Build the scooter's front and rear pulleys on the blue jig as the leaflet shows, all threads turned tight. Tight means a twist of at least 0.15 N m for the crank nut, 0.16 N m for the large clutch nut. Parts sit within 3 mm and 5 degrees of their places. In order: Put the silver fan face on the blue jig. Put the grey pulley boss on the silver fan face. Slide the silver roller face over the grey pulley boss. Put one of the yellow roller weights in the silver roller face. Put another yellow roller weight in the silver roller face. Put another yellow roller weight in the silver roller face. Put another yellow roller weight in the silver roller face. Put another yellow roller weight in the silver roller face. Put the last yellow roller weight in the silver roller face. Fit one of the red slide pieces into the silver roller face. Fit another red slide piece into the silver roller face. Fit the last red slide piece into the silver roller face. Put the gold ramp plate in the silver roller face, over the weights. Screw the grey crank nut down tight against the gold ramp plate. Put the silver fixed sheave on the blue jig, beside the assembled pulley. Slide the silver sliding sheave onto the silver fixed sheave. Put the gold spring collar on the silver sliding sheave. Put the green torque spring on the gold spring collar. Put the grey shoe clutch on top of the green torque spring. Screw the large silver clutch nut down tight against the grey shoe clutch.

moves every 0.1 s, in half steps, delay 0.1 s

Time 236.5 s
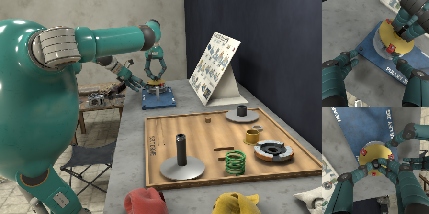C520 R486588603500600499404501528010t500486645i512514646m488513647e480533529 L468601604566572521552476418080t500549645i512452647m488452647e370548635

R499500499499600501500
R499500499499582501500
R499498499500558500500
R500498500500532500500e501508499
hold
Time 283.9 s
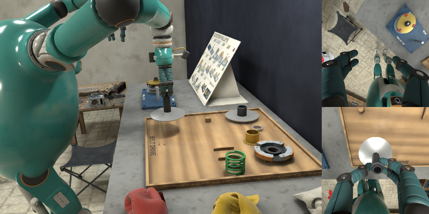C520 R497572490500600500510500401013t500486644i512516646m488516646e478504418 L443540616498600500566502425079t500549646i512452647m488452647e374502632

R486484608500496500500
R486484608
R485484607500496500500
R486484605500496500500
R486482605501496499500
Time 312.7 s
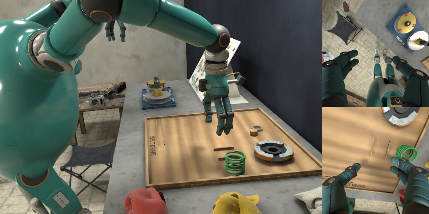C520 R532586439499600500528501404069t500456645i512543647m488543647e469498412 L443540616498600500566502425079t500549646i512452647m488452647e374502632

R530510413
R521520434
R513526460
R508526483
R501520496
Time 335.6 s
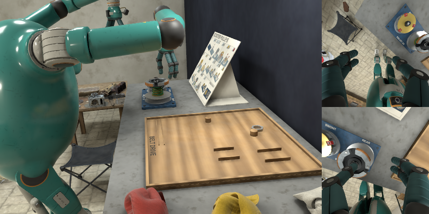C520 R502573552501600500551500414075t500451646i512543647m488542647e504525480 L443540616498600500566502425079t500549646i512452647m488452647e374502632

R569522427500482500500t500509500i500490500m500495500
R569522427500482500500t500508500i500495500m500495500
R570522429500484500500t500511500i500496500m500497500
R570524429499484499500t500507499i500493499m500492499
R569524427499484499500t500502500i500498500m500498500
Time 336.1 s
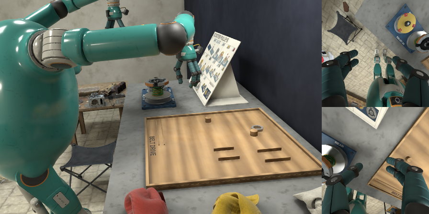C520 R521579532500600500564500423051t500464646i512532647m488532647e503526461 L443540616498600500566502425079t500549646i512452647m488452647e374502632

R569524427500484500500t500505499i500496499m500496499
R570524429500482500500t500502500i500502500m500502500
R567522429500482500500
R569522427500482500500
R570522429499482499500
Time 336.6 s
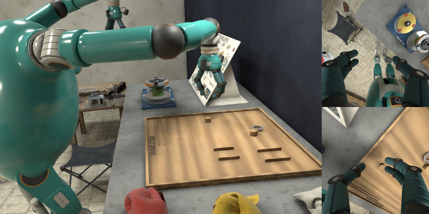C520 R540586512499600500576501435045t500468645i512530647m488530646e501527449 L443540616498600500566502425079t500549646i512452647m488452647e374502632

R570520429499484499500
R570518426500484500500
R570516426500482500500
R569516427500482497500
R566518427500484497500
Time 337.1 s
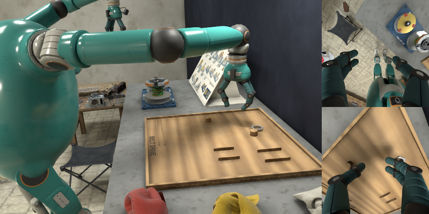C520 R559591492498600500585502448046t500468645i512531647m488531646e500529446 L443540616498600500566502425079t500549646i512452647m488452647e374502632

R560520433499484499500
R545526452499486499500
R529528472499492499500
R512526487499496499500
R503520497
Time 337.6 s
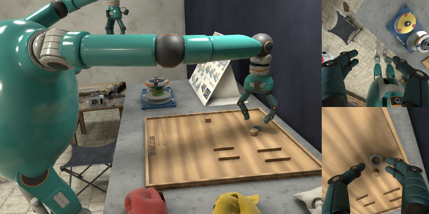C520 R572598479499600500591501458046t500468645i512531647m488531646e502534453 L443540616498600500566502425079t500549646i512452647m488452647e374502632

hold
hold
hold
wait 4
R500514500
R500524500
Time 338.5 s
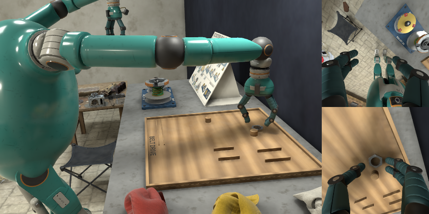C520 R572600478499600500591501458046t500468645i512531647m488531646e502535453 L443540616498600500566502425079t500549646i512452647m488452647e374502632

R499524501
R501518501
R500510500
hold
hold
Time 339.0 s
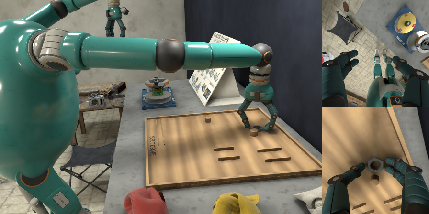C520 R572605479499600500591501458046t500468645i512531647m488531646e502537454 L443540616498600500566502425079t500549646i512452647m488452647e374502632

hold
Rt500504500i500495500m500495500
hold
Rt500504500i500495500
Rt500504500i500495500m500495500
Rt500504500i500495500m500496500
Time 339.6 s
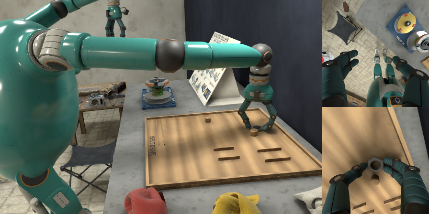C520 R572605478499600500591501458037t500472645i512526647m488526646e502537454 L443540616498600500566502425079t500549646i512452647m488452647e374502632

Rt500504500i500495500m500496500
Rt500499500i500499500m500500501
Rt500503499i500498499m500498499
Rt500507498i500496498m500495498
hold
Ri500496499m500496499
hold
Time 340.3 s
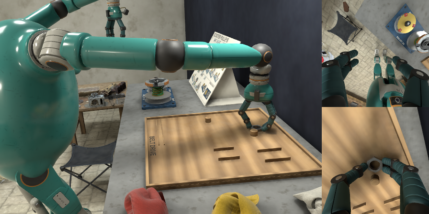C520 R572605478499600500591501458032t500474645i512523646m488523646e502537454 L443540616498600500566502425079t500549646i512452647m488452647e374502632

hold
R497480503500496500500i500495499
R490460513500490500500
R468456536500480500500
R445466558500472500500
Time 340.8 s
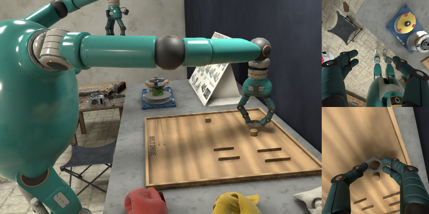C520 R570599481500600500593500463032t500474645i512523646m488523646e502535452 L443540616498600500566502425079t500549646i512452647m488452647e374502632

R433476571501466501500e494474475
R429482578500464503500
R427482580500462503500
R426482578501462501500
R427478577501464501500
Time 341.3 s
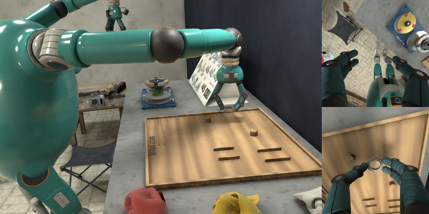C520 R551593501499600500600501496032t500474645i512523646m488523646e500529447 L443540616498600500566502425079t500549646i512452647m488452647e374502632

R427476577500464500500
R429474578500462500500
R429472578501462501500
R427472577501464501500
R427474574499464501500
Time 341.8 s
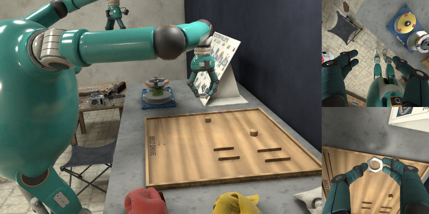C520 R531586522500600500595500532032t500474645i512523646m488523646e502528452 L443540616498600500566502425079t500549646i512452647m488452647e374502632

R429472576499464501500
R429472576501464501500
R427472577501462501500
R427474577500462500500e503492572
R427474577500464500500
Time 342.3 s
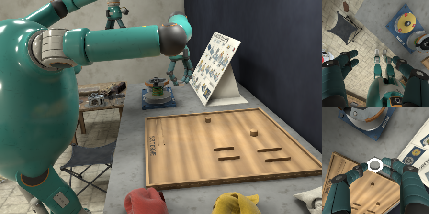C520 R511578543500600499578501563032t500474645i512523646m488523646e504528467 L443540616498600500566502425079t500549646i512452647m488452647e374502632

R429474578500464503500
R430474577500464503500
R433480571500466500500
R446494557500472500500
R466510539500480500500
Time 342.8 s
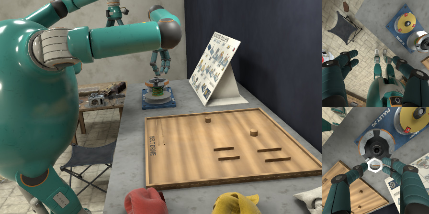C520 R492572564500600499553501585032t500474645i512523646m488523646e502526489 L443540616498600500566502425079t500549646i512452647m488452647e374502632

R482518519500490500500
R495518506501496501500
R500512500
hold
hold
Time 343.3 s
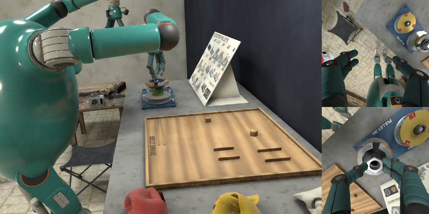C520 R488576568499600499546501589032t500474645i512523646m488523646e501528495 L443540616498600500566502425079t500549646i512452647m488452647e374502632

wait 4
R500508500499500499500
R499518499498500496500
R499522499
R499516499
R499510501
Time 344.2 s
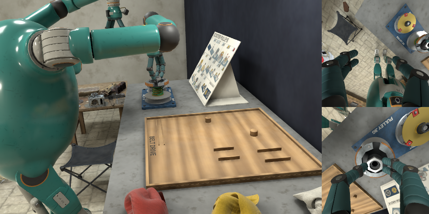C520 R488579567501600498546501589032t500474645i512523646m488523646e501530495 L443540616498600500566502425079t500549646i512452647m488452647e374502632

hold
hold
hold
R500502500501510501500t500509498i500493498m500494499 L505512489506508497500e499494499
R500502500503524500500t500510497i500492498 L509524476511518494500e497488497
R500504500501542499500m500493499 L512528470514524494500e500492497
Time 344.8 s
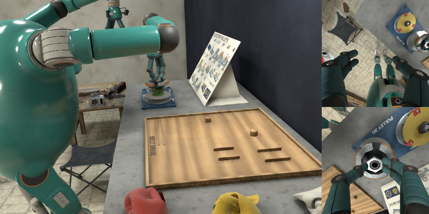C520 R488580567501600498549501587030t500475645i512523646m488523646e501530495 L443542615499600502564502423079t500549646i512452647m488452647e374502632

R500504500501560499500i500492498 L512528470514524491500
R500504500501580499500t500508498i500493498m500494499 L513528471512524490500
R501504499501594501500t500504499i500496499m500497499 L512530470512524490500
R501504499501600501500 L512532470512524490500
R501504499500602500500 L512532470514524488500
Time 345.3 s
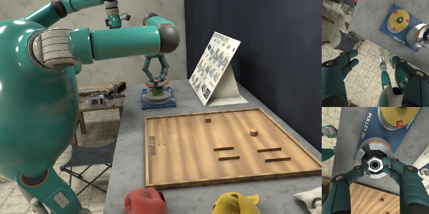C520 R488580567501600499591499542030t500476644i512523646m488523647e501531494 L447550607509599514545508411079t500549646i512452647m488452647e375502631

R501504499500602500500 L511530471512524487500
R500504500500602500500 L511530471510526487500
R500504500501602499500 L512530473510524487500e503524506
R500504497501602499500 L512532473510524487500e506528505
R500504497500602500500 L512532470508524486500
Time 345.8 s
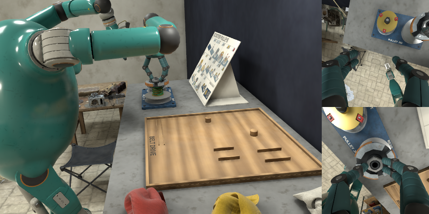C520 R488580567501600499587499450031t500475644i512523646m488524646e501531494 L450558599525595521524515404079t500549646i512452647m488452647e376506632

R500504500500600500500 L511532471507524484500
R500504500500600500500m500497500 L512530473507524484500
R499504499500602500500 L512530473507524484500
R499504499500602500500 L512530473505524483500
R500504500500602500500 L511530474504524484500
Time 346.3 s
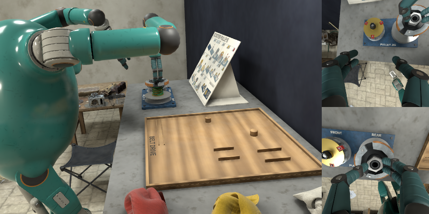C520 R488580567501600500510499400030t500475644i512522646m488524647e501532494 L454567591543588519504520402079t500549646i512452647m488452647e377513634

R500504500500602500500 L509532473504524484500
R501504499500602500500 L511532471502524483500
R500504497500602500500 L512532473502524483500
R500504497500602500500 L513532474502524483500
R499504499500602500500e500496500 L512534473500524483500
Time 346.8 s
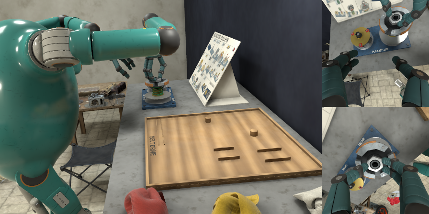C520 R488580567501600500424501434030t500475644i512522646m488523647e501532494 L457575583560579510485523404079t500549646i512452647m488452647e376522635

R499504499499602501500 L511532474498526482500
R499504499499602501500 L511532474498526482500
R499504499500602500500 L512534476497524483500
R499504499501602501500 L516532477497524483500
R499504499501598501500 L519532482497524483500
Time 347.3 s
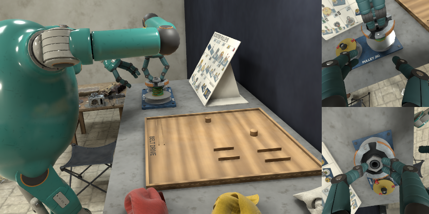C520 R488580567502600499403502524030t500475645i512522646m488523647e501532495 L461584575573568493466526409079t500549646i512452647m488452647e372534637

R499504499499580501500 L525534488495522485500
R499504499499560501500 L527532492495518487500
R499504499500534500500 L515520495497510494500
L504506498499504499500
hold
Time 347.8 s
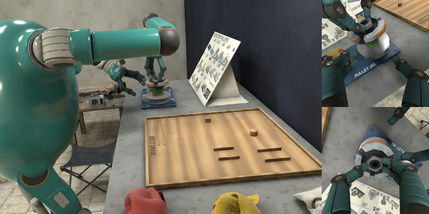C520 R488580567501600499437501578030t500475645i512522646m488523647e501532495 L467592571577559477454527416079t500549646i512452647m488452647e369543637

hold
R499502499t500503500i500498500 L516514501e513504495
R500500497499496501500t500501500i500499500m500499500 L530526503e522512491
R500500497499486501500t500499500i500501500m500501500 L527524503e520512491
R500498497500474500500t500498500i500502500m500502500 L517514502
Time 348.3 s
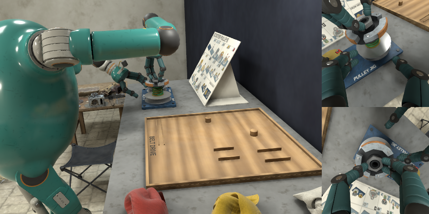C520 R488580567501600499437501577030t500475645i512522646m488523647e501532495 L470595571577559476454527416079t500549646i512452647m488452647e372544636

R500496497500444500500t500496500i500503500m500504500 L510504501
R501498499499416501500i500503500m500504500
R500500500499402501500t500499500 L500500500
R499502501500400500500t500499500i500503500m500503500
R499500501500400500500i500503500
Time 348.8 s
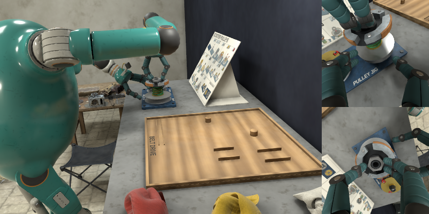C520 R488579567501600499404501528038t500471645i512526646m488527647e501532494 L472596571577559476454527416079t500549646i512452647m488452647e374545635

R500500500500400500500t500499500
R500500500500400500500i500502500
R500500500500400500500t500499500
R500500500500402500500
R500500500497400500500
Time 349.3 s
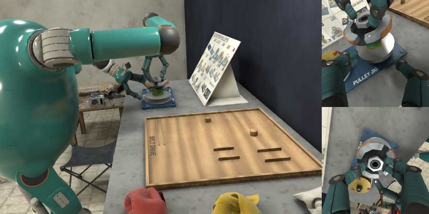C520 R488579567501600500422500438042t500470645i512529647m488529647e501531494 L472596572577559476454527416079t500549646i512452647m488452647e373545635

R500500500499400499500t500499501
R499500501500400500500
R500500500499400501500
R500500500499400501500
R500500500500400500500
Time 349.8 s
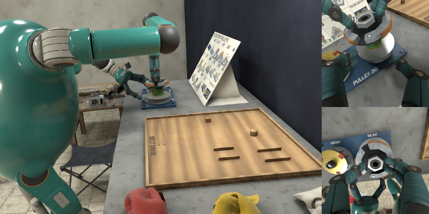C520 R488579567501600499505499400043t500469646i512529647m488529647e501531494 L472596572577559476454527416079t500549646i512452647m488452647e373545635

R500500500500400500500
R500500500500402500500
R500502500500400500500
R500502500500400500500
R500500500500400500500
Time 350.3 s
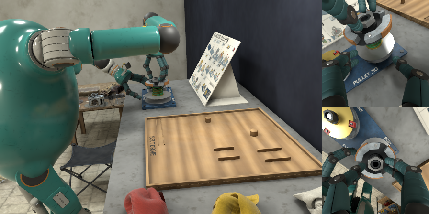C520 R488579567501600499584499446043t500469646i512529647m488529647e501530494 L472596572577559476454527416079t500549646i512452647m488452647e373545635

R500500500500400500500
R500500500499400501500
R500500500497402500500
R500500500499400499500
R500500500500400500500
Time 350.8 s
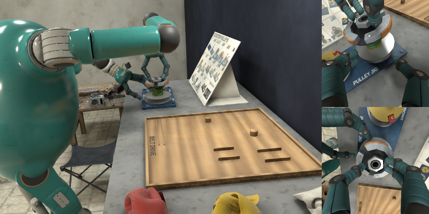C520 R488579567501600499593500537043t500469646i512529647m488529647e501530494 L472596572577559476454527416079t500549646i512452647m488452647e373545635

R501500499500400500500
R501500499500400500500
R500500500499404501500
R500500500499420501500
R500500500500442500500
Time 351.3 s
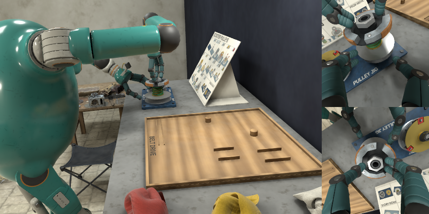C520 R488579567501600499524501597043t500469646i512529647m488529647e501530494 L472596571577559476454527416079t500549646i512452647m488452647e373545635

R500500500500468500500
hold
hold
R500504500t500505500i500496500m500495500
R500508500t500506500i500495500m500494500
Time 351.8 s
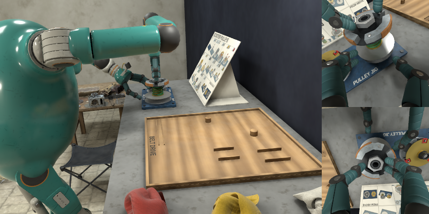C520 R488579567501600499497501600043t500469646i512529647m488529647e501530494 L472596572577559476454527416079t500549646i512452647m488452647e373545635

R500508500t500506500m500494500
R500504500t500506500i500495500m500494500
R500502500t500501499i500495500m500494499
Ri500499500m500499499
R500502500500504500500t500506498i500498499m500496498
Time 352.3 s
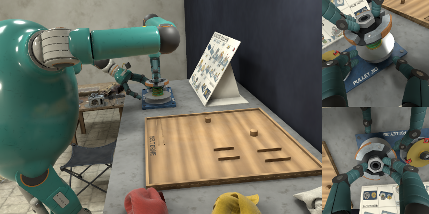C520 R488580567501600499497501600032t500474646i512524647m488523647e501531494 L472596572577559476454527416079t500549646i512452647m488452647e373545635

R501502499500506500500t500511497i500496498m500493498
R501500499500512500500t500514497i500493498m500491498
R500500500500524500500
R500500500500542500500t500511497i500492498m500490497
R501500501500560500500m500489497
